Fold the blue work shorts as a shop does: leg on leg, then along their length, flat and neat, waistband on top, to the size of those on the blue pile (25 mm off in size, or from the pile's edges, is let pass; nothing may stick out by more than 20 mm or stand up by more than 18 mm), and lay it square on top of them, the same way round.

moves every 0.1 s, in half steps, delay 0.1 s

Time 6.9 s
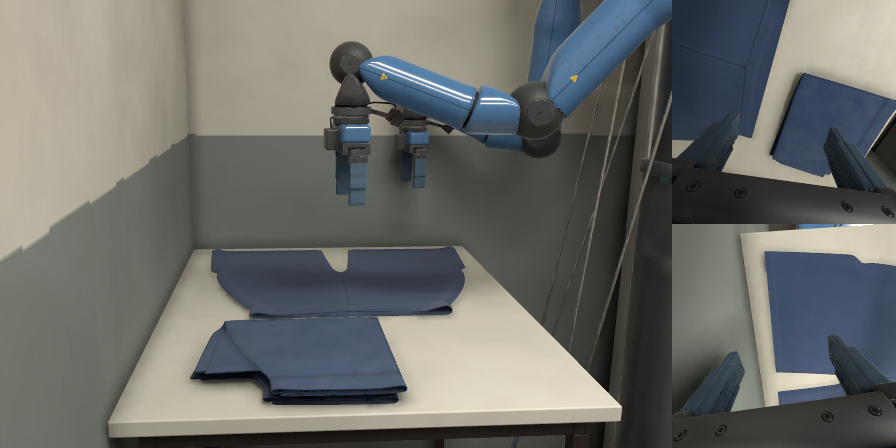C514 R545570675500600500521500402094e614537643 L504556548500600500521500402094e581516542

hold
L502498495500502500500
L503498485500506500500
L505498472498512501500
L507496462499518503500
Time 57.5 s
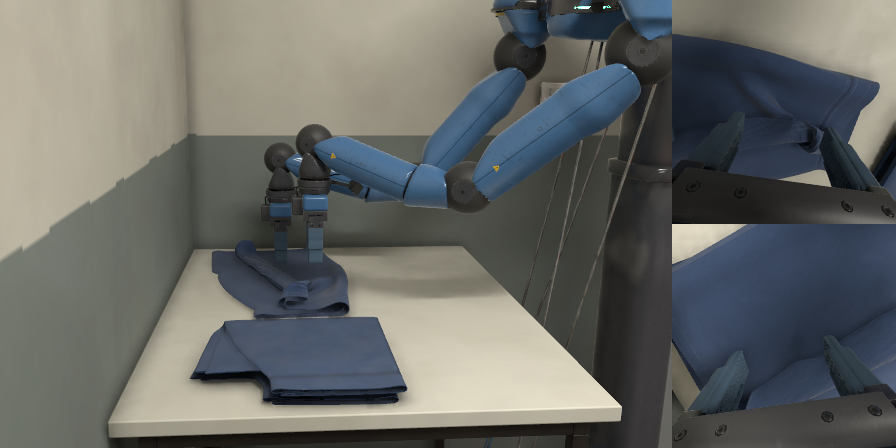C514 R464610643500600500508500400085e543565642 L486594591500600500508500400084e559553561

hold
hold
hold
R504504500
R507510501
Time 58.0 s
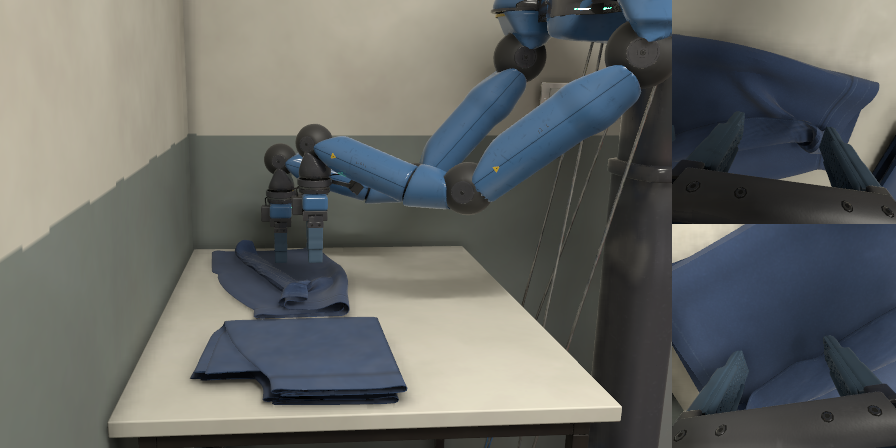C514 R465610643500600500508500400085e544565642 L486594591500600500508500400084e559553561

R507516501
R507518501
R506512499
R502504499
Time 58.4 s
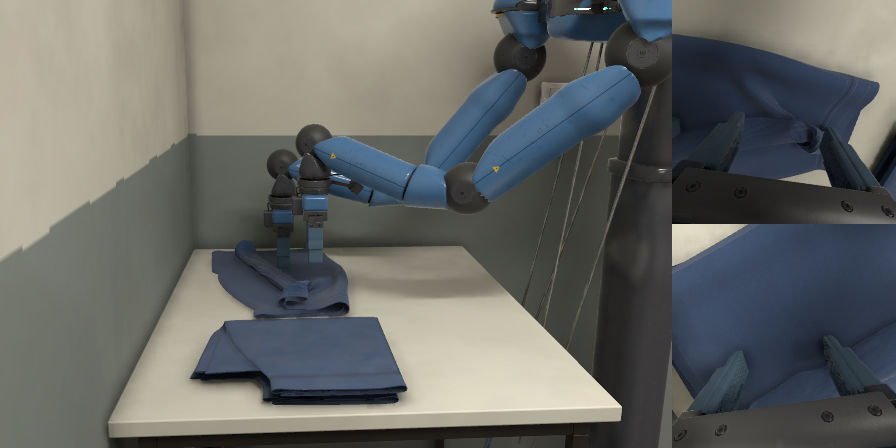C514 R466614643500600500508500400085e546566642 L486594591500600500508500400084e559553561

R495500498
R492500498
R489500497
R486500496
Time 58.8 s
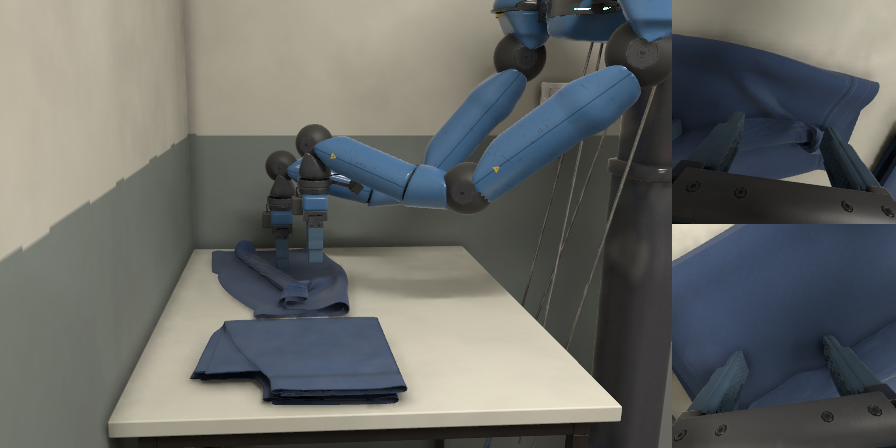C514 R465614643500600500508500400085e544565642 L486594591500600500508500400084e559553561

R484498495
R481498494
R477500494
R472498495
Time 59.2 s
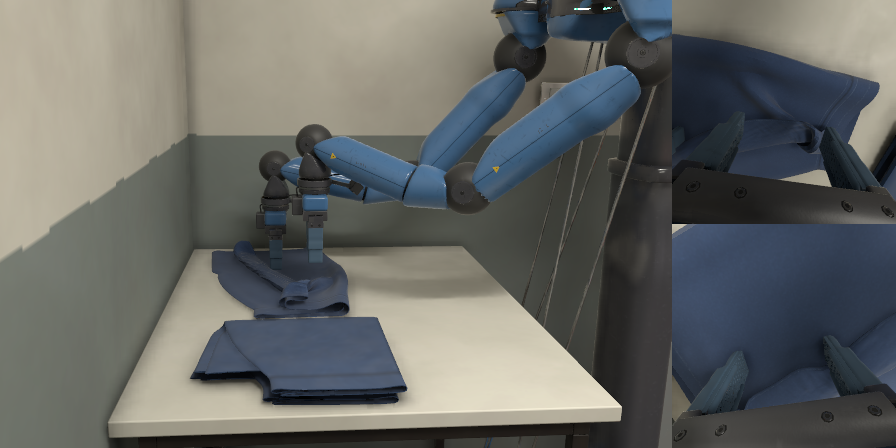C514 R460614642500600500508500400085e540562641 L486594591500600500508500400084e559553561

R468498495
R464498492500500500500
R463500490
R464498492
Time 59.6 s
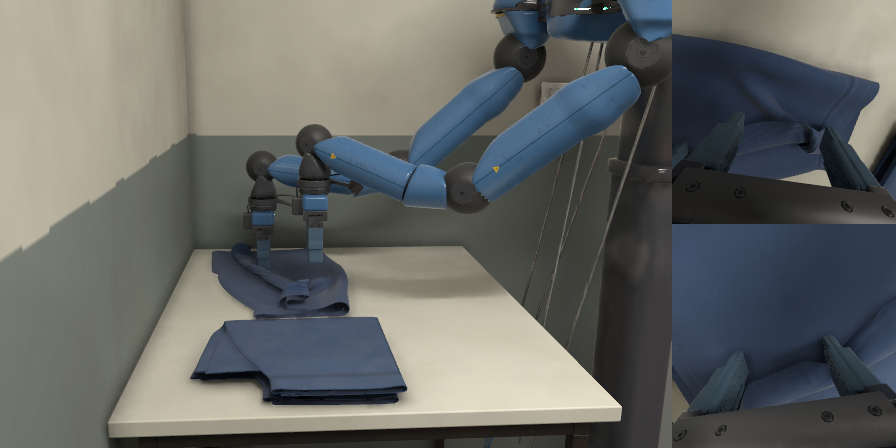C514 R452614640500600500508500400085e532554640 L486594591500600500508500400084e559553561

R469498494500500500500
R477498494
R487498498
hold
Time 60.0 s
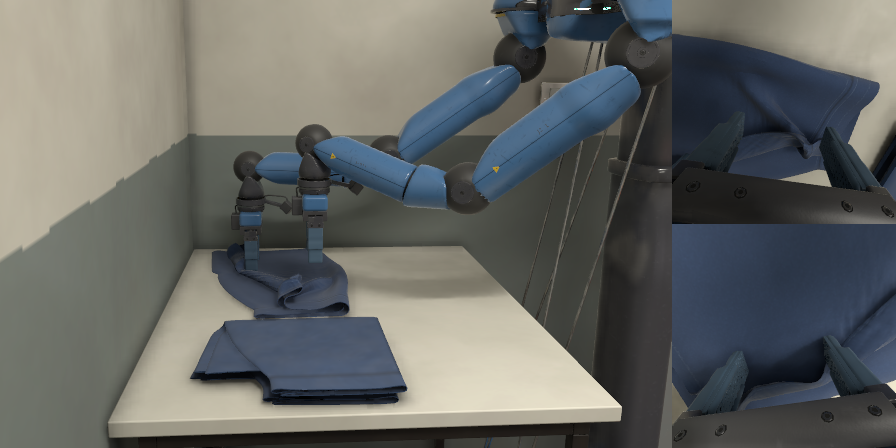C514 R447614639501600500508500400085e527548640 L486594591500600500508500400084e559553561

hold
hold
hold
hold
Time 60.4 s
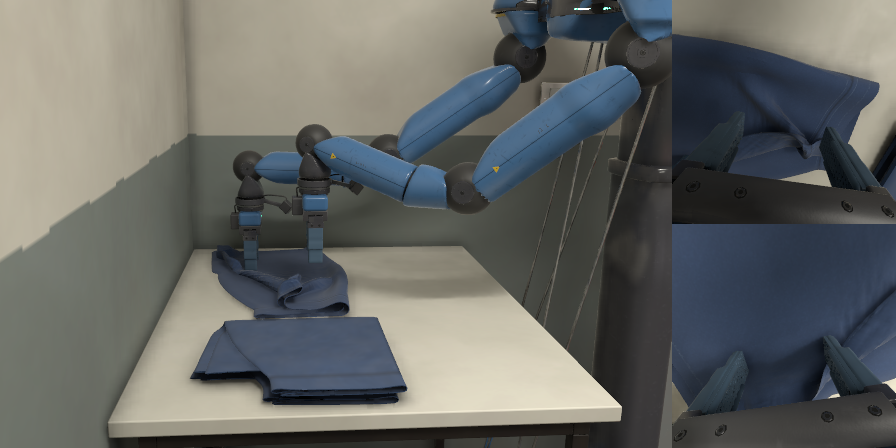C514 R447614639500600500508500400085e527548640 L486594591500600500508500400084e559553561

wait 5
R500500496 L500500496
R499500489 L500500491
R497500481 L498500488
R497500477 L499500485
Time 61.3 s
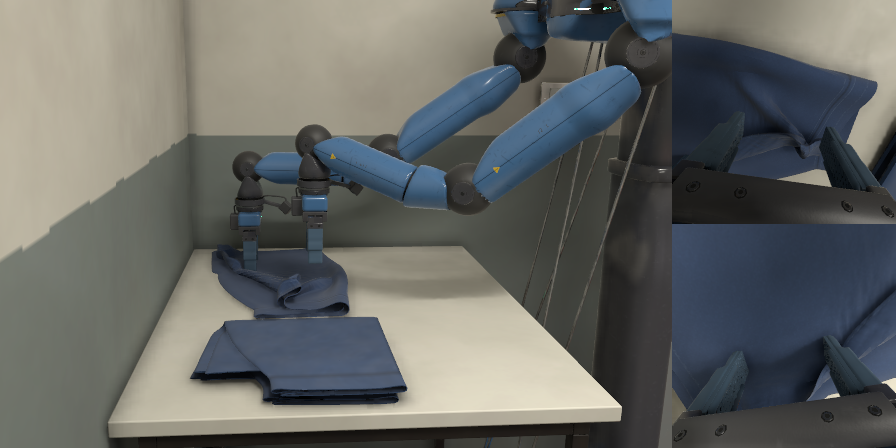C514 R447614637500600500508500400085e526547639 L486595589500600500508500400084e559553560

R494498476 L499500480
R493498474 L497500477
R492498473 L496500475
R490500473 L496500475
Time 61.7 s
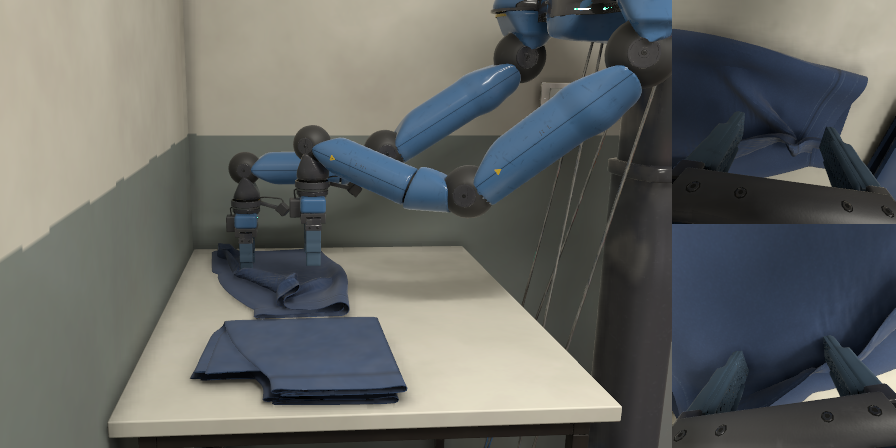C514 R445614631500600500508500400085e524544636 L485595584500600500508500400084e559554558

R488498474499500503500 L496500475
R488498474500500504500 L496500475
R486498474501500506500 L497500477
R482498475499500507500 L497500477
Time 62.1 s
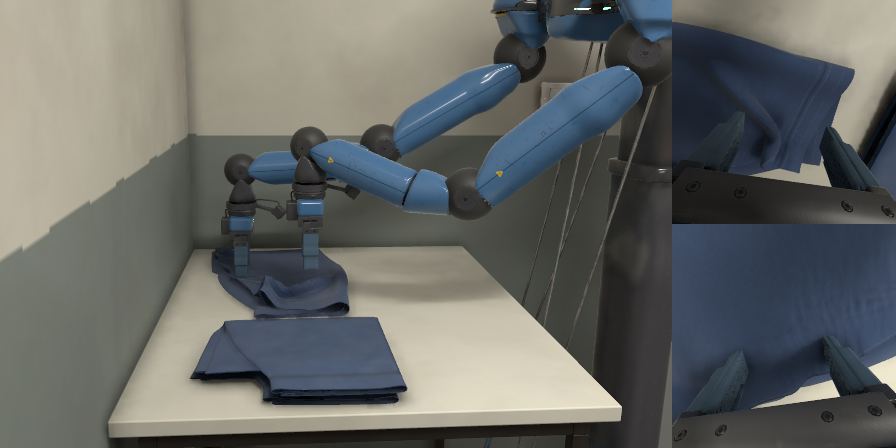C514 R443614626498600500508501400085e523542634 L484595579500600500508500400084e558555556

R483500477499500507500 L497500477
R482498475499500507500 L495500478
R483498477499500507500 L496500480
R483498482498500505500 L497498481
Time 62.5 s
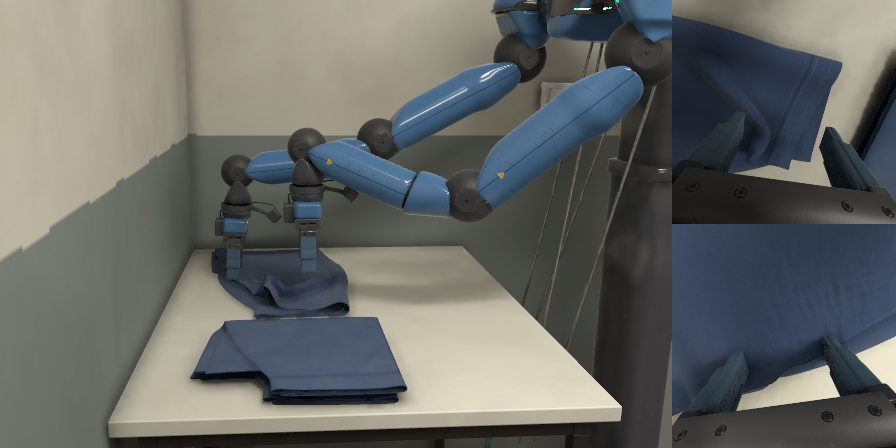C514 R439613620492600500508501400085e521537630 L483595574500600500508500400084e558555553

R488498486 L500498487
R491498491499500503500 L500500491
R495500496 L500500496
hold
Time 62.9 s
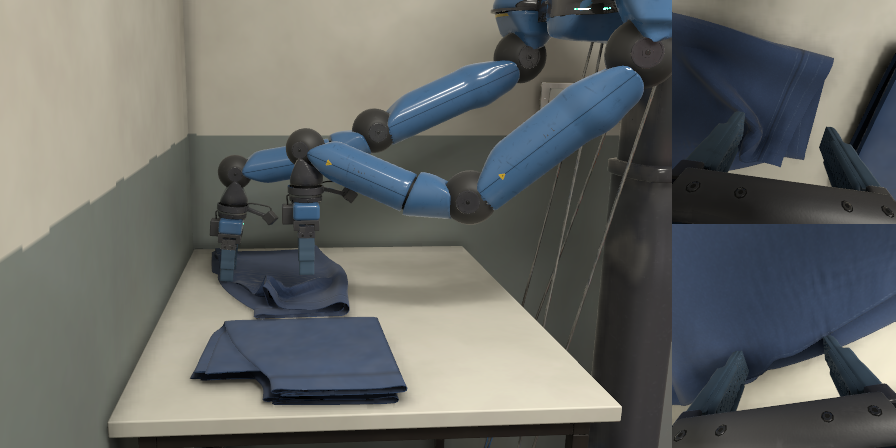C514 R436614618490600499508500400085e518532629 L483595572500600500508500400084e558556552

hold
hold
R501490502
R505478504
R507468510
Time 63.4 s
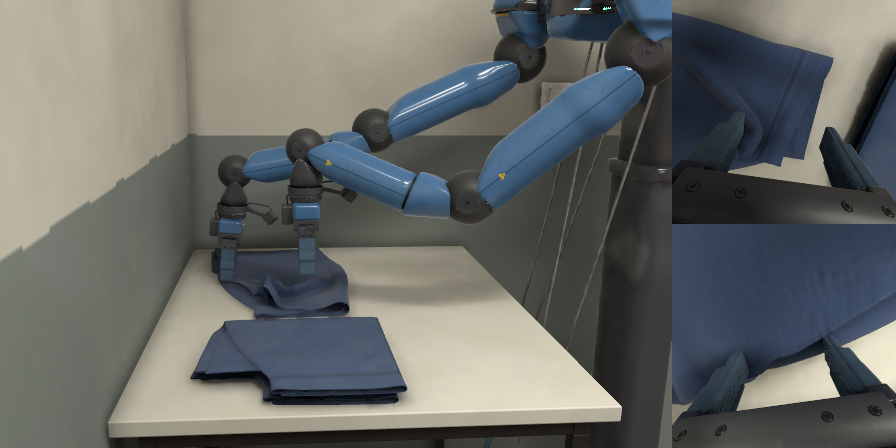C514 R436613618490600499508500400085e519533629 L483595572500600500508500400084e558556552

R509462516
R511460521
R514464526
R514472534
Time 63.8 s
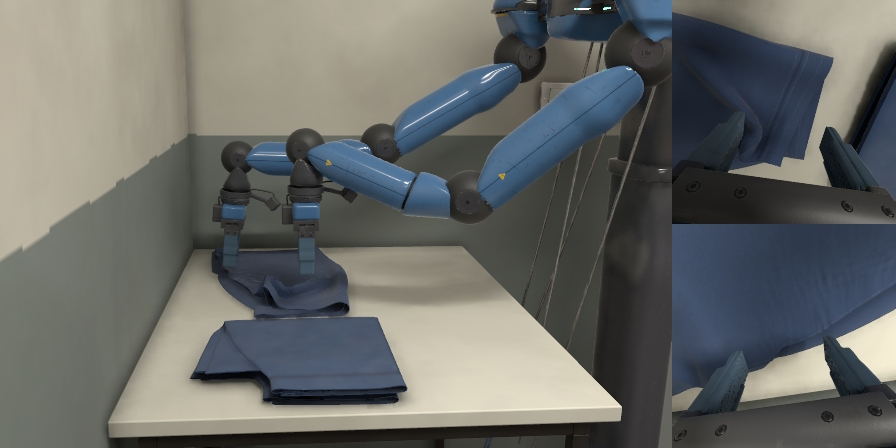C514 R439604622490600499508500400085e524544632 L483595572500600500508500400084e558556552

R514476538
R512478543
R512482548
R512482552
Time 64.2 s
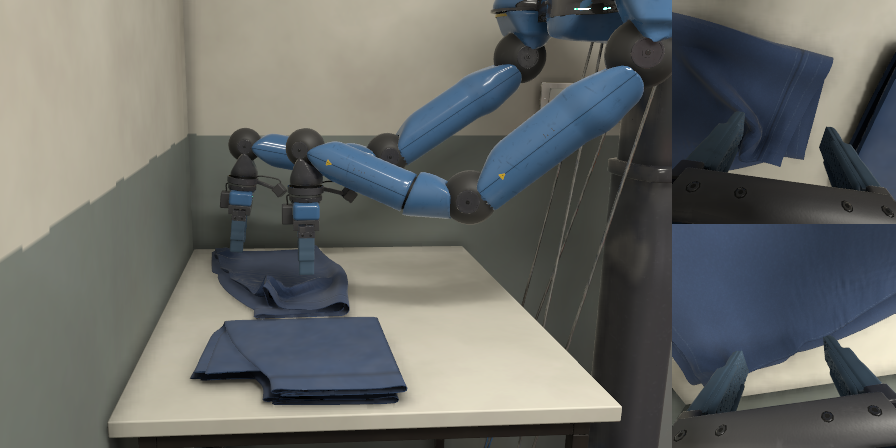C514 R441599630490600499508500400085e526547636 L483595572500600500508500400084e558556552

R512486557501500497500
R511488562
R511488567
R512492564
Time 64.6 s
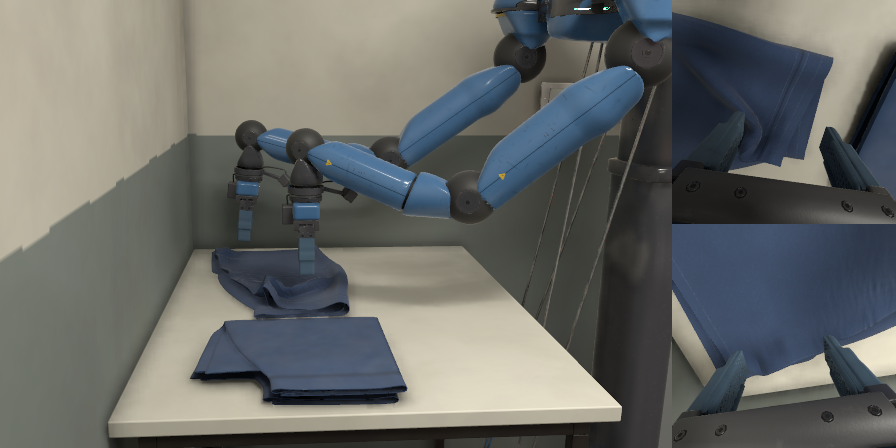C514 R444596644491600499508500400085e528550643 L483595572500600500508500400084e558556552

R510496556
R507498542
R504498529
R502500517
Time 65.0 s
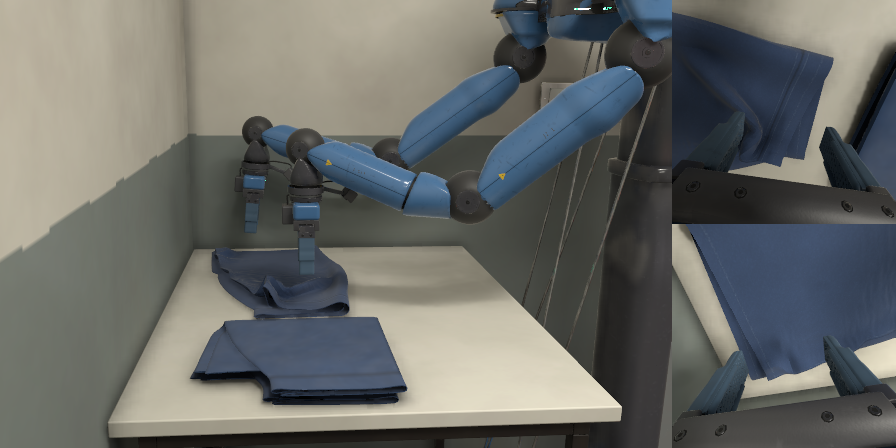C514 R446595655491600499508500400085e529550648 L483595572500600500508500400084e558556552

hold
hold
hold
hold
R495500498500500500486 L494500497500500500486
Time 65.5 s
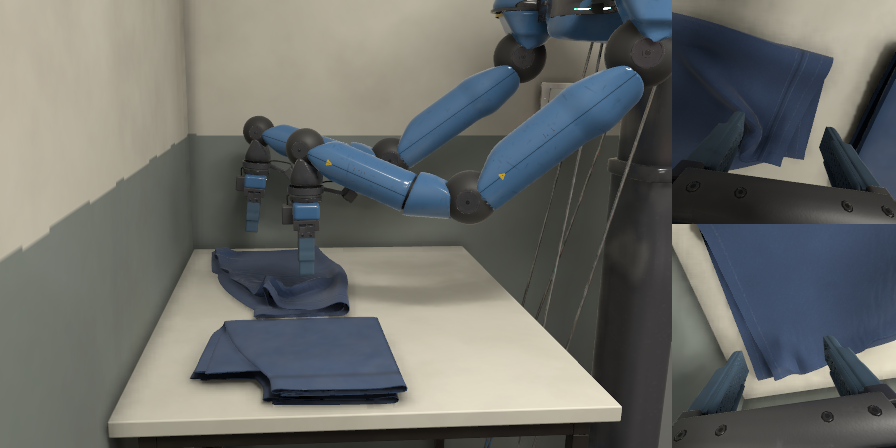C514 R446595657491600499508500400085e529550648 L483595572500600500508500400084e558556552

R488502499501500502467 L486500491500500500467
R482504501500500504500 L480502488499500503500
R476506502498500505460 L476504486500502504460
R471506502499500507468 L472508481500502504460
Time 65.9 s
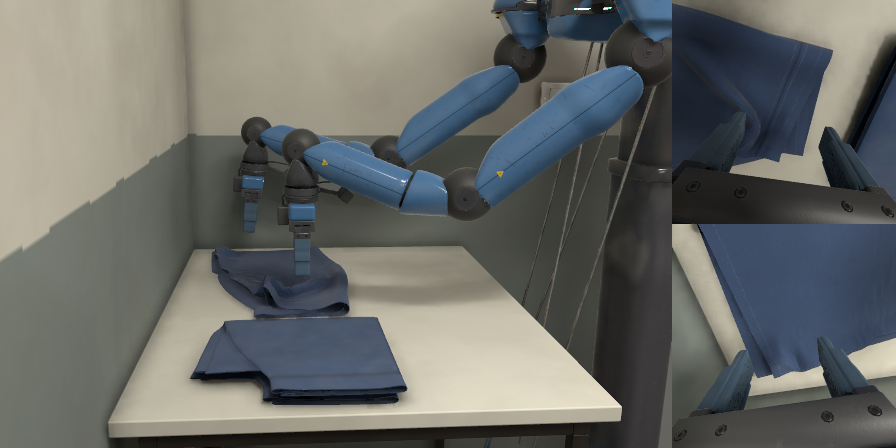C514 R444596657490599500508500400065e528549648 L480595570499600500508500400075e556554552

R469510501499500507468 L465510478499500507460
R466514500500500509500 L465514478499500507473
R466516500499500510478 L465518478499500507468
R469520501499500510500 L466518480499498507500
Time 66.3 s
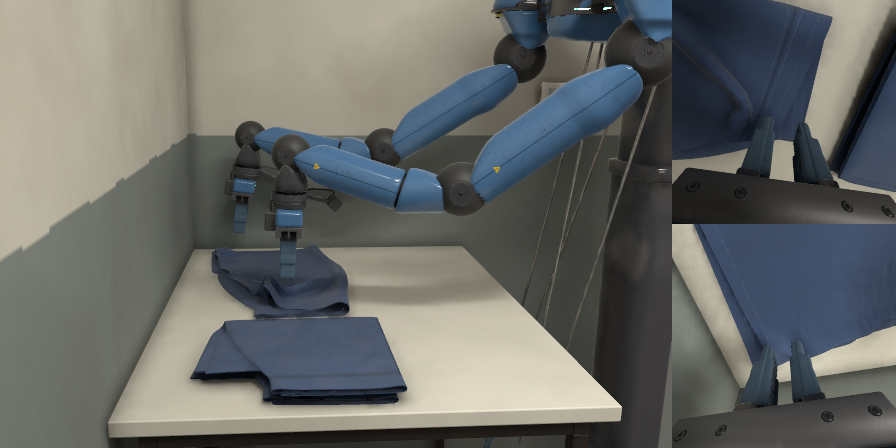C514 R436599657484599499508500400012e524544649 L472598565494600500507500400013e552550549

R471520502499500512500 L471520484499500507500
R475522500499500512500 L475522486499500507500
R479522500500500509500 L478524489499500507500
R482522501499500507500 L482526492499500507500
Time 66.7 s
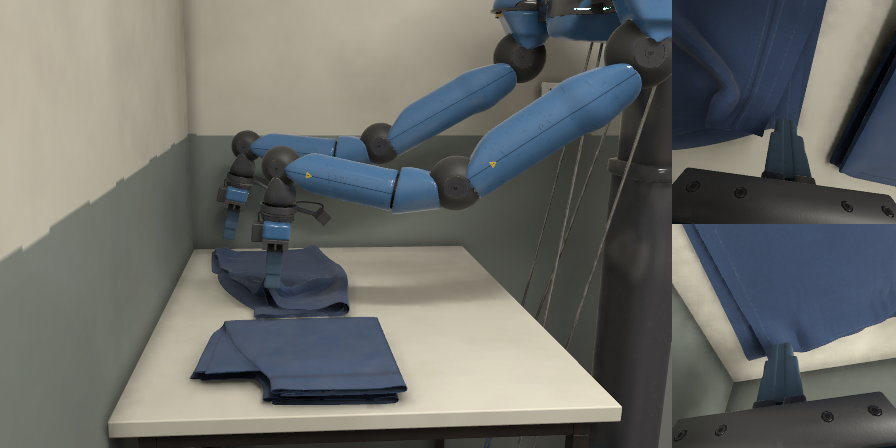C514 R429604657476597498508500400000e522541649 L465603562489599499508500400000e550548548

R487524500499500507500 L487528493
R489526501 L488528495499500503500
R491528500499500503500 L491530496
R493524499 L495528498501500502500
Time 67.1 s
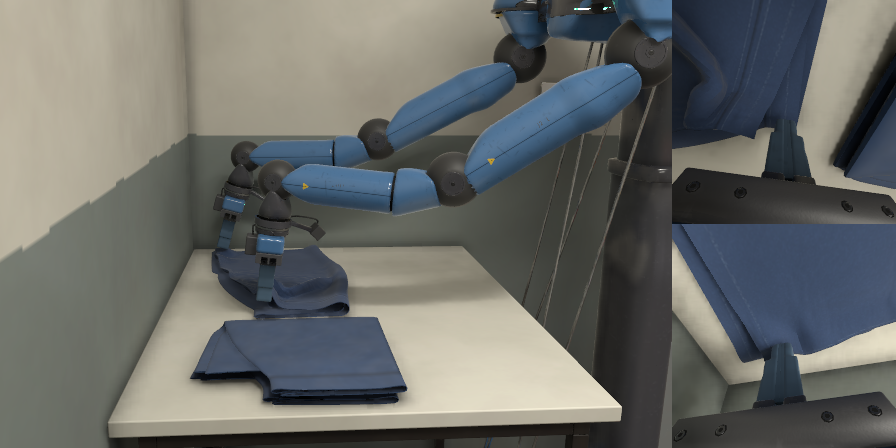C514 R426609657473596498508500400000e520537650 L462610560487599499508500400000e549546548

R496520500501500502500 L497524499
R498514501 L499520498
R500510500 L500514500
hold
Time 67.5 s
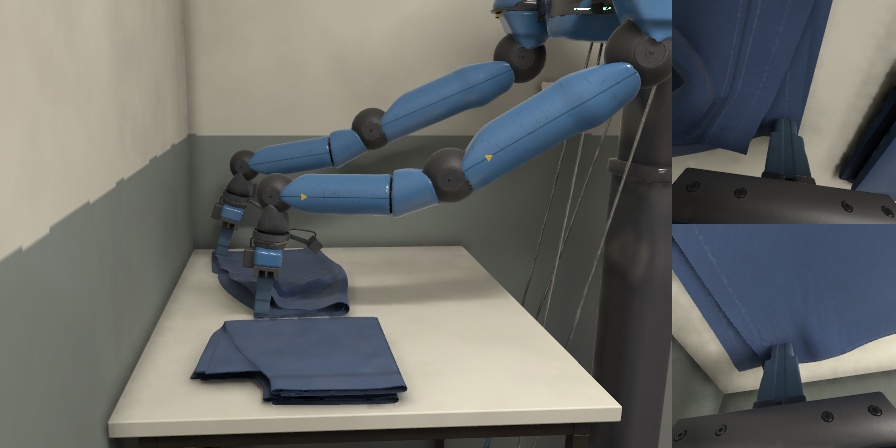C514 R425613657472596498508501400000e518533650 L462615560486599499508500400000e548545548

R500502500
L500506500
hold
hold
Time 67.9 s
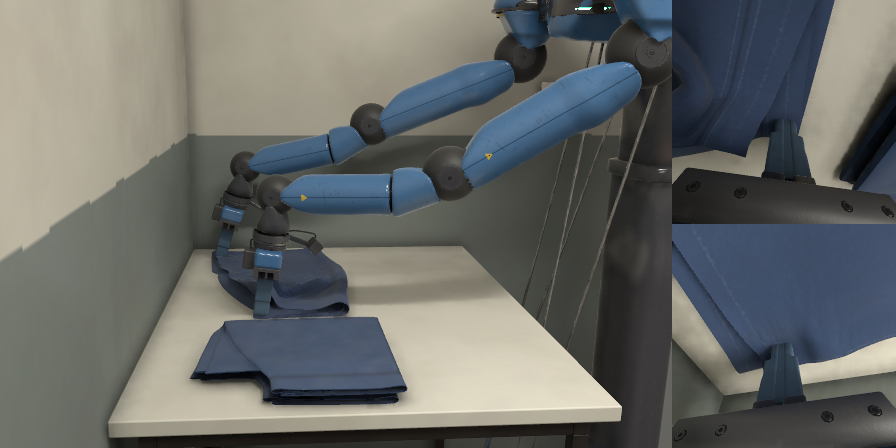C514 R426614657471596498508501400000e517531650 L462615560486599499508500400000e548544548

R501502502
R500502504
R499502507
R499502512
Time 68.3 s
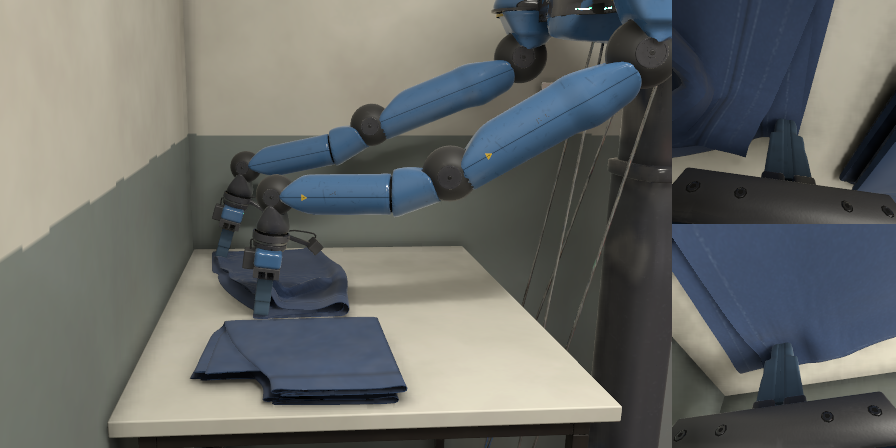C514 R426614658471596498508501400000e517531650 L462615560486599499508500400000e547544548

R500502513
R500502513
R499502514
R500502516e504502507
